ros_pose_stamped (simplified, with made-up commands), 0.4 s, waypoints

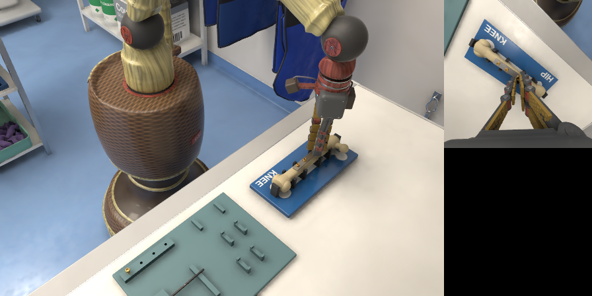R 644 -158 80, 0 0 -100, -38 92 -1, 7. Base. Camera 757 -825 730, -34 61 -72, 88 48 0
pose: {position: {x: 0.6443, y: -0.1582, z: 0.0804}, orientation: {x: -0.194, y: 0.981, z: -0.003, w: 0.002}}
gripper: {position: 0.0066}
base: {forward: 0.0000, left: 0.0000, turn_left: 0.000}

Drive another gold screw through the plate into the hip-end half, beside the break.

pose: {position: {x: 0.6439, y: -0.1634, z: 0.0796}, orientation: {x: 0.290, y: 0.957, z: -0.001, w: 0.000}}
gripper: {position: 0.0004}
base: {forward: -0.0002, left: 0.0000, turn_left: 0.000}
